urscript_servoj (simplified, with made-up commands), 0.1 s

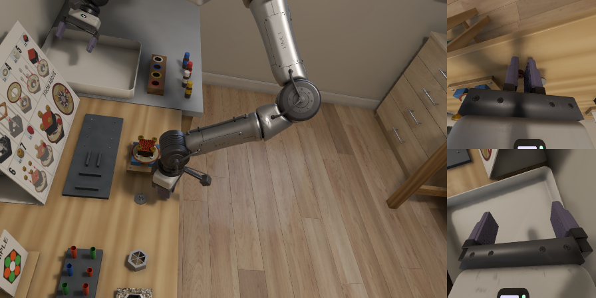R joints -62 -5 12 136 39 -33 123, 145 -258 927, 72 12 -68, 33 -92 19, 94. L joints 33 52 -74 98 50 -65 -34, 388 306 827, 0 1 -100, 99 11 0, 14. Torso joints 586. Base. Camera 930 567 1657, -68 -18 -71, -47 85 23
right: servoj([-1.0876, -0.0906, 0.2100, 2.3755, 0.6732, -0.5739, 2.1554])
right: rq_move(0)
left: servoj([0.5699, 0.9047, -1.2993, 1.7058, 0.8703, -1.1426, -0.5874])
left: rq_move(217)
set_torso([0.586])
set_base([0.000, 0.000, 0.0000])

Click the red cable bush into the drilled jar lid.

right: servoj([-1.0884, -0.0895, 0.2110, 2.3756, 0.6743, -0.5736, 2.1556])
left: servoj([0.5967, 0.9602, -1.2669, 1.8383, 0.8984, -1.2316, -0.5063])
left: rq_move(254)
set_base([0.000, 0.000, -0.0002])
